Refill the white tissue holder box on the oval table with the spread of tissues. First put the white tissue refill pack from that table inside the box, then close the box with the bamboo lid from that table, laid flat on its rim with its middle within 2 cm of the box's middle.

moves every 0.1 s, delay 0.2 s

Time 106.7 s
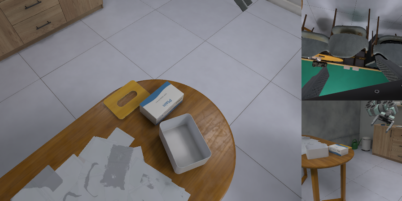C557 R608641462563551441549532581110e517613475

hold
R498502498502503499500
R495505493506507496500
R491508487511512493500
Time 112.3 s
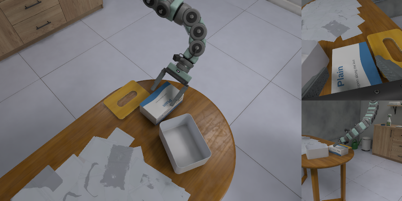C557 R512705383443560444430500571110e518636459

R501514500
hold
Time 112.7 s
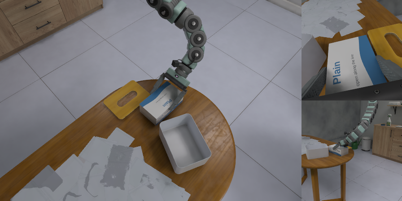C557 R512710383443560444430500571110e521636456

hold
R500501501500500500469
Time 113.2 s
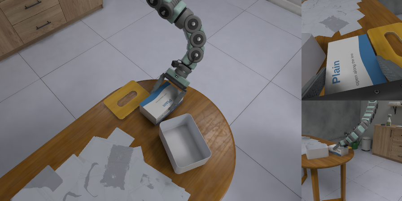C557 R512711383443560444430500571110e521636456

hold
hold
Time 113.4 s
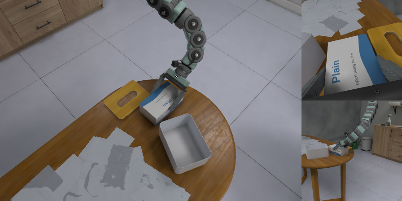C557 R512711383443560444430500571110e521636456

hold
hold
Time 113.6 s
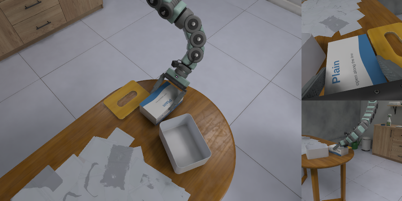C557 R512711383443560444430500571110e521636456

hold
hold
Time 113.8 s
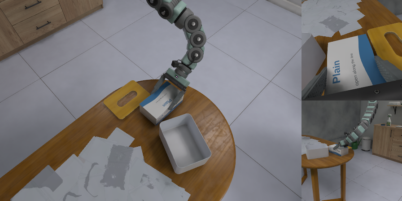C557 R512711383443560444430500571093e521636456

hold
hold
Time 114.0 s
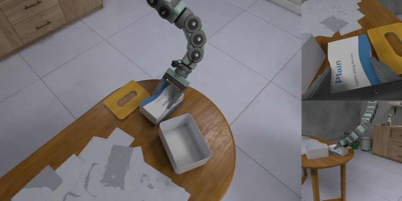C557 R512711383443560444430500571081e521636456

hold
R500494500
R500484500
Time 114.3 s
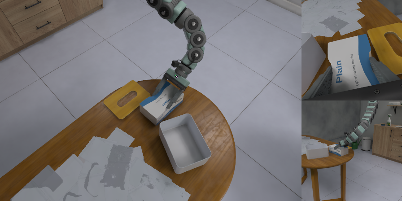C557 R512711383443560444430500571081e521636456

R500471500
R501457499
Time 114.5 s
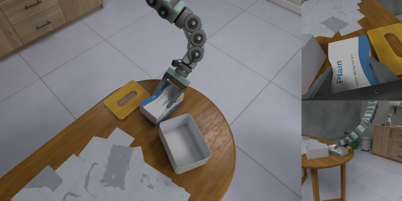C557 R512708383443560444430500571081e519636458

R500447498
R499444498499500501500
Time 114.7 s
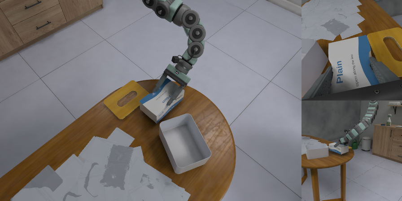C557 R512699383444561444430500571081e516636461

R503445491499496501500
R506450484499491501500
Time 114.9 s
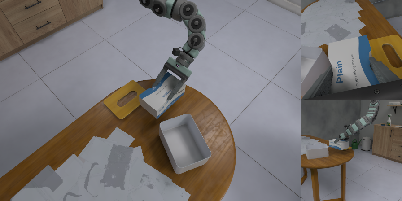C557 R512688383444561444429501571080e514635462

R509462475499487502500e493494496
R511479469499484502500
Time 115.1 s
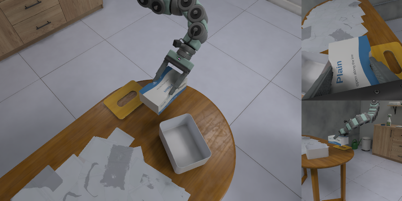C557 R513680382447561442426501568080e513634463

R513492468499482501500
R513496467499480500500
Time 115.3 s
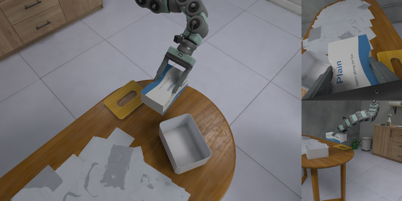C557 R515673376453561436420500560081e511632462

R513498468499480500500
R513499468499480500500
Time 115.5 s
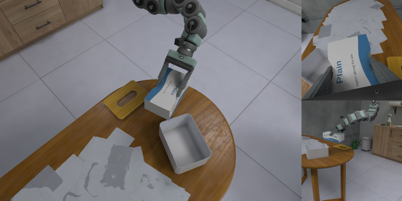C557 R518672368464561429411500546080e506633459

R514499468499479500500
R514499469499479500500
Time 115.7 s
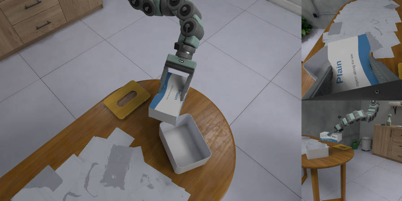C557 R521672361473561425406500533080e503634456

R514499470499479499500
R515499469500479499500
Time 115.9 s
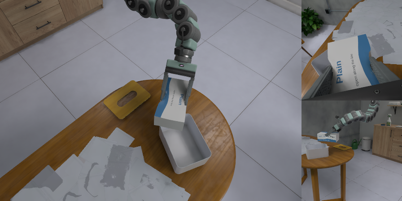C557 R523672355484561422402499519080e498634453

R515500468499480499500
R515502467499480499500
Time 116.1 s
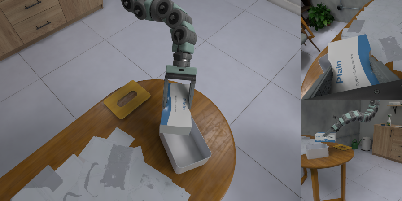C557 R526673349495561421400499505080e494634449

R515508468500480499500
R514512467500480499500
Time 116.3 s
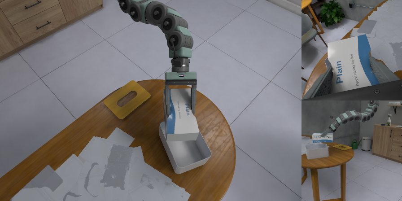C557 R530674343506561421400499492080e491633444

R512514471499484499500
R509510478499488499500
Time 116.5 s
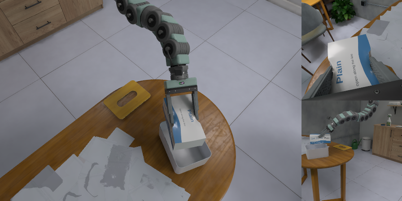C557 R533677336517561423402499478080e488632438

R506506487500493499500
R502502494
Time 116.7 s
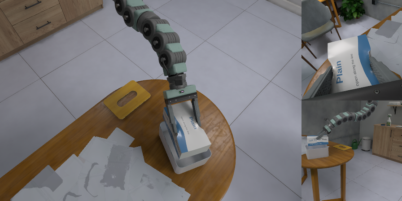C557 R535679331524561424405499470080e487632433

hold
hold
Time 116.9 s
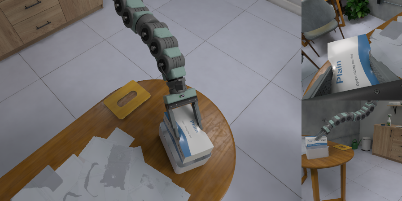C557 R535680329526561425405500467080e487631432

hold
hold
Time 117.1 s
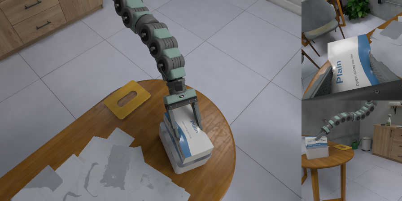C557 R535680329526561425406500467080e487631432

hold
hold
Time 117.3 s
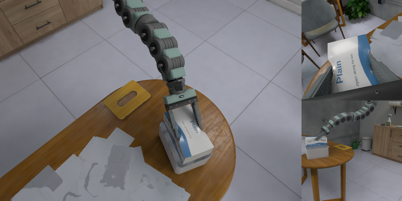C557 R535680329526561425406500467080e487631432

R500501500
R500505500e499505500
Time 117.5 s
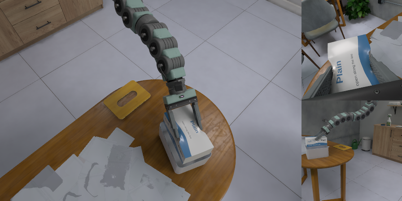C557 R535680329526561425406500467080e487631432

R500511500e499512500
R500518500e499520501
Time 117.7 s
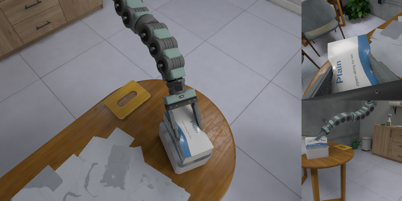C557 R535681329526561425406500467080e487632432

R500524500e500524501
R500529500e500526501
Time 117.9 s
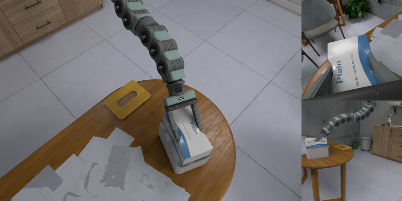C557 R535684329526561425406500467080e487636432

R500528500e500525501
R500524500e499524500
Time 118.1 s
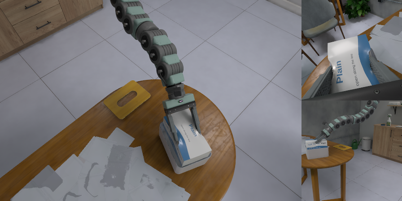C557 R535691329526561425406500467080e487641432

R501521500e499523500
R501523500e500523500
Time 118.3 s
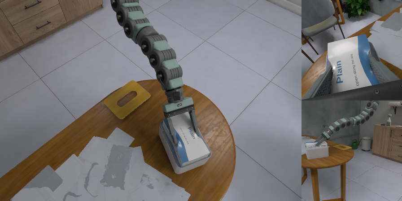C557 R535696329526561425406500467080e487646432

R500522499e500523500
R500522500e499523501
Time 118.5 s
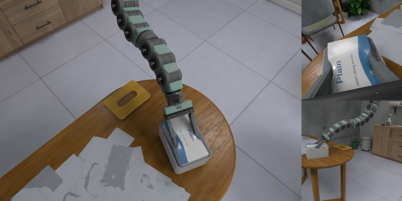C557 R535701329526561425406500467080e487651432

R500519500e499522501
R500514500e498520500
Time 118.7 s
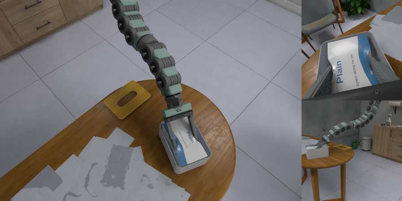C557 R535706329526561425406500467080e487656432

R500506499
hold
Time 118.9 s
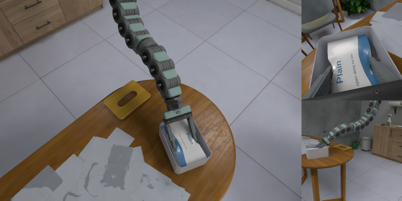C557 R535709330526561425406500467080e487658432

hold
hold
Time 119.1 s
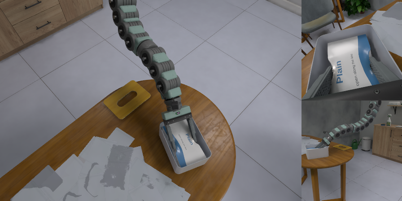C557 R536709329526560425406500467080e486661432

hold
hold
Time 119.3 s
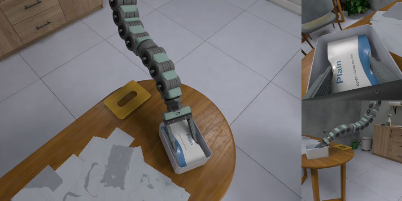C557 R535709329526560425406500467080e487661432

R500501500500500500522
hold
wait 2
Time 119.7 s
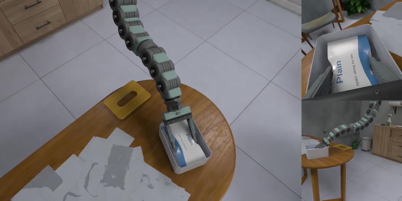C557 R535710329526560425406500467080e487661432

hold
hold
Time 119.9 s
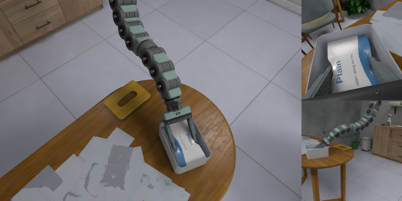C557 R535710329526560425406500467089e487661432

hold
hold
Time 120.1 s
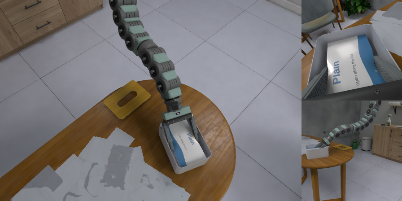C557 R536710329526560425406500467103e487661432

R500497500
R500487500
R499475500
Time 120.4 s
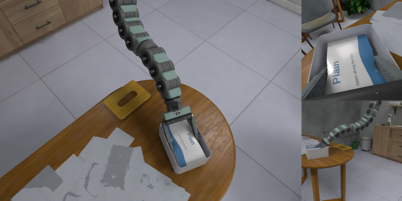C557 R535710329526560425406500467102e486661432

R500462499
R497456504500502500500
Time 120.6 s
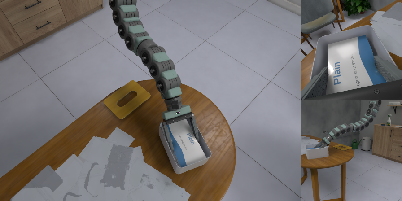C557 R535706329526561425406500467102e486660432

R487461515499508500500
R476475528499514500500
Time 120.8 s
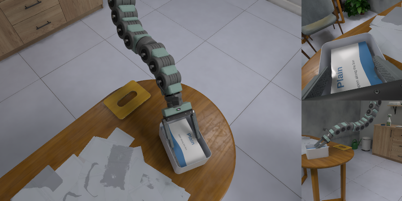C557 R535697329526560425405500468102e485657431

R468490536499519500500
R464501540499522500500
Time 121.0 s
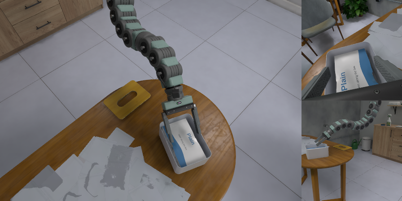C557 R533691332523560423404500472102e484657433

R463508544499524500500
R463510545499524500500
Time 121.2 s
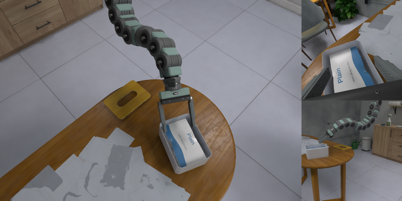C557 R525689342510560420401500488102e484660444

R465510544499524501500
R465513545499524501500
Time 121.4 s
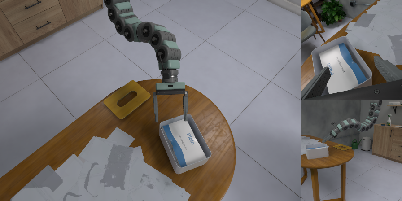C557 R517690351497559419400501504102e485663453

R466517546499524501500
R467519547500524501500
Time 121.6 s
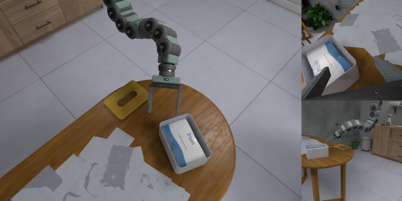C557 R510692360484558421402501520102e486665460

R469522546500524501500
R470524545500524502500e521508529
